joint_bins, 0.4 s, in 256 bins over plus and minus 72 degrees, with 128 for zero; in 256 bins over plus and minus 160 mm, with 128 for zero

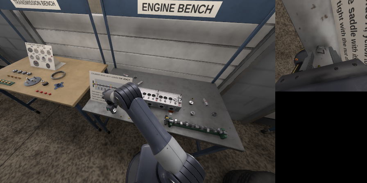R joints -57 67 58 0 55 -33, 380 486 35, 0 -1 -100, 100 -1 0, 51. Torso joints 574. Base. Head 14 48. Camera 17 175 777, 64 16 -75, 25 -97 0

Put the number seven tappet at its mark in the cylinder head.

128 129 128 129 127 127 118 128 128 128 128 128 128
